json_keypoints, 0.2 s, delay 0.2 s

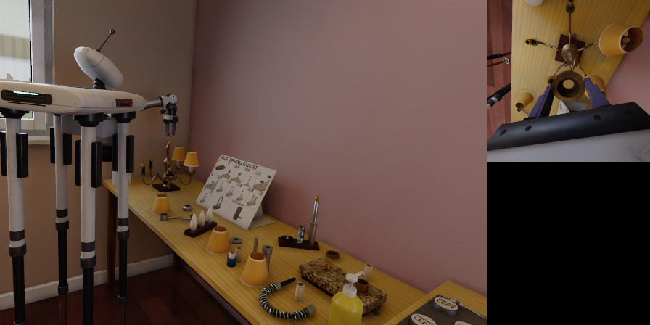R 776 -135 384, 2 0 -100, 97 -26 2, 58. Base. Camera -1247 -843 637, 98 10 -19, 12 -99 9
{"arm": {"points": [773.1, -135.0, 504.4, 737.7, -124.9, 383.6, 813.5, -145.0, 385.2]}, "base": [0.0, 0.0, 0.000]}

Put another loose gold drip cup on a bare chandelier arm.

{"arm": {"points": [783.9, -117.3, 501.9, 749.8, -107.6, 381.1, 823.0, -127.0, 382.7]}, "base": [0.0, 0.2, 0.000]}
